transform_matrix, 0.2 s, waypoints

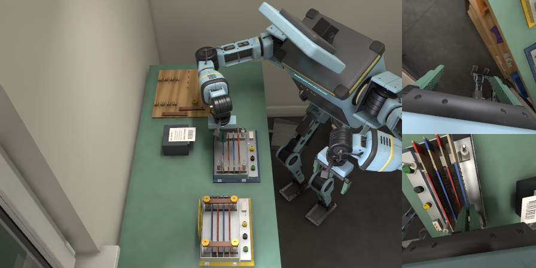R 518 -150 91, 0 -1 -100, 74 -67 0, 5. L 429 316 201, -1 -1 -100, 0 -100 1, 110. Base. Camera 1243 713 1445, -38 -53 -76, -76 64 -7
right matrix: 0.672 0.740 -0.002 0.518 0.740 -0.672 -0.010 -0.150 -0.009 0.005 -1.000 0.091; gripper: 0.005
left matrix: 1.000 0.001 -0.007 0.429 0.001 -1.000 -0.005 0.316 -0.007 0.005 -1.000 0.201; gripper: 0.110
base: 0.000 0.000 0.000

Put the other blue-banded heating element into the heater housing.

right matrix: 0.666 0.746 -0.007 0.518 0.746 -0.666 -0.003 -0.150 -0.007 -0.004 -1.000 0.085; gripper: 0.000
left matrix: 1.000 0.001 -0.006 0.429 0.001 -1.000 -0.005 0.317 -0.007 0.005 -1.000 0.202
